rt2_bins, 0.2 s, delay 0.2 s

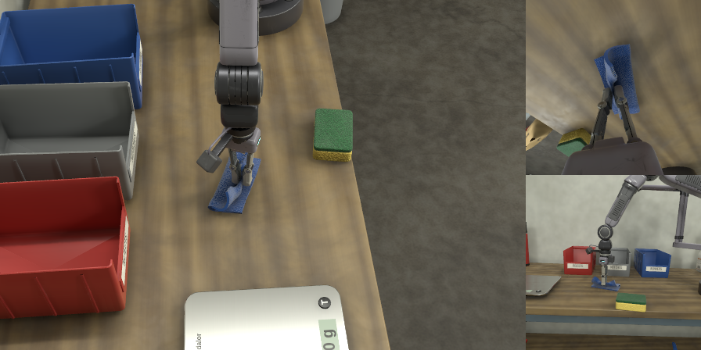R 310 -380 32, -1 0 -100, -90 -44 1, 5. Camera 761 -846 827, -42 48 -78, 75 66 0

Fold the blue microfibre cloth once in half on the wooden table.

0 128 128 128 128 128 128 139
